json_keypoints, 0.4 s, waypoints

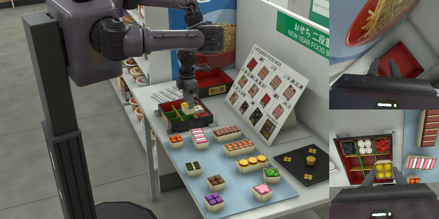R 424 -60 120, 0 0 -100, -16 -99 0, 51. L 697 280 175, 26 19 -95, 57 -82 0, 30. Base. Camera -360 -1399 980, 39 78 -50, 88 -48 -6
{"right": {"points": [423.9, -59.6, 239.9, 429.4, -24.9, 119.7, 417.7, -95.1, 120.0]}, "left": {"points": [664.9, 257.9, 288.2, 710.9, 259.8, 174.6, 682.5, 301.1, 174.8]}, "base": [0.0, 0.0, 0.000]}

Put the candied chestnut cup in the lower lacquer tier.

{"right": {"points": [439.4, 0.8, 229.2, 445.0, 35.1, 109.0, 432.8, -34.4, 109.3]}, "left": {"points": [665.0, 258.3, 287.8, 711.1, 260.3, 174.2, 682.6, 301.6, 174.5]}, "base": [-0.1, -0.2, 0.000]}
